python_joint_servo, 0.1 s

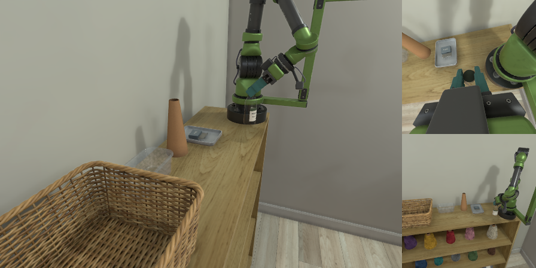R joints -20 -3 32 142 -53 95 126, 142 35 155, 0 -71 -71, -100 0 0, 27. Camera 947 148 357, -85 -32 -42, -35 94 -1
arm.servo_j([-0.350, -0.053, 0.563, 2.479, -0.931, 1.659, 2.203])
arm.gripper.move(0.027)

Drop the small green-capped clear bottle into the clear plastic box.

arm.servo_j([-0.291, -0.063, 0.503, 2.433, -1.026, 1.653, 2.091])
arm.gripper.move(0.022)
